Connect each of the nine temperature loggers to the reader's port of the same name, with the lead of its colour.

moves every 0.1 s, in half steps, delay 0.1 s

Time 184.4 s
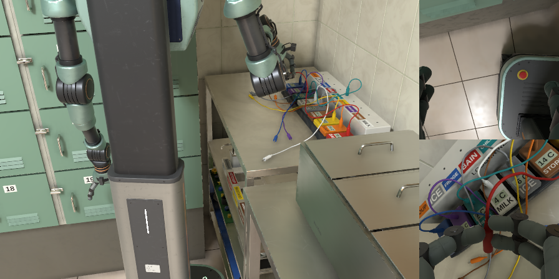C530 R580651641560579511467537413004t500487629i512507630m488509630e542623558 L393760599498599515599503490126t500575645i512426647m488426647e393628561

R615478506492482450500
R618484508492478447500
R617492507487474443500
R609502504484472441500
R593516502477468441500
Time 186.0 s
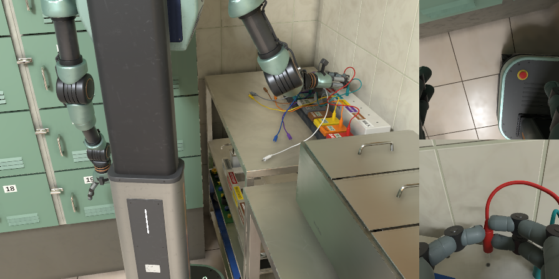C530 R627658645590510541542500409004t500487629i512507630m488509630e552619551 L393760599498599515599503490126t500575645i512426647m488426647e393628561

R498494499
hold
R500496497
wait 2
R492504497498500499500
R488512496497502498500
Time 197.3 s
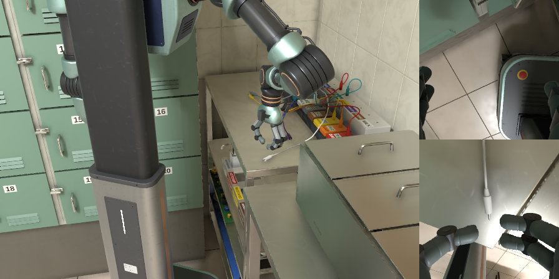C530 R542678551495600496564500423022t500480630i512519631m488519631e553589481 L403760610502599515594503466126t500575645i512426647m488426647e394628574

hold
hold
R497500500
hold
R499500502
hold
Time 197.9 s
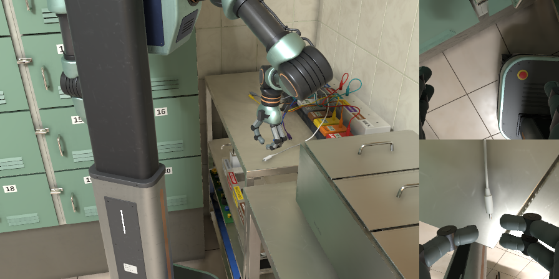C530 R542678551495600496564500423022t500480630i512519631m488519631e552590480 L403760610502599515594503466126t500575645i512426647m488426647e394628574

hold
hold
R514532511500496500500
R525564521500492500500
R515560516500492500500
R504538505
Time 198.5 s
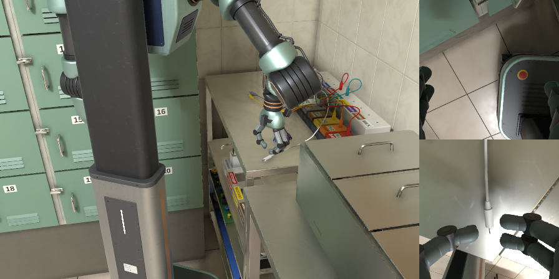C530 R545685553494600495566500425022t500480630i512519631m488519631e545598482 L403760610502599515594503466126t500575645i512426647m488426647e394628574

R498522499
R498512499
hold
hold
R500500500t500503500i500496500m500496500
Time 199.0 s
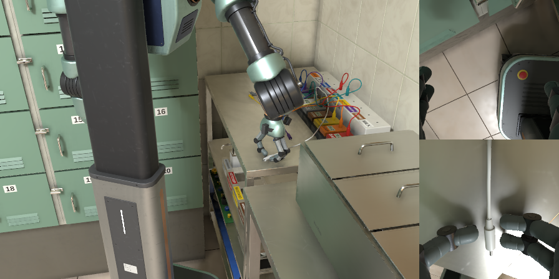C530 R545691554495600495568500426022t500480630i512519631m488519631e539604484 L403760610502599515594503466126t500575645i512426647m488426647e394628574

Rt500504500i500495500m500495500
Rt500504500i500495500m500495500
Rt500504500i500495500m500495500
Rt500503500i500495500m500495500
Rt500503500i500495500m500495500
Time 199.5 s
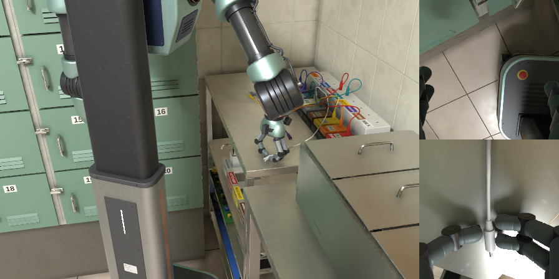C530 R545692554495600495568500426011t500485630i512513631m488513631e539604484 L403760610502599515594503466126t500575645i512426647m488426647e394628574

Rt500504500i500495500m500495500
Rt500499500i500495500m500500499
Rt500501499i500499499m500498499
Rt500505496i500496497m500495497
Rt500509495i500494496m500492497
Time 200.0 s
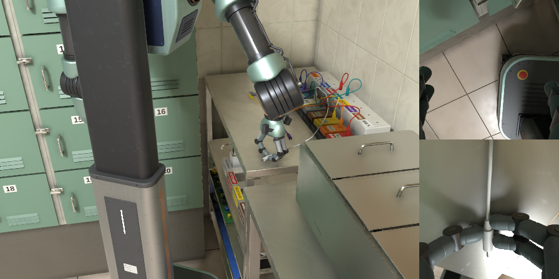C530 R545692554495600495568500426007t500486630i512509631m488510631e539604484 L403760610502599515594503466126t500575645i512426647m488426647e394628574

Rt500510494i500493496m500492496
Rt500509495m500492496
hold
hold
R498500499t500509495
hold
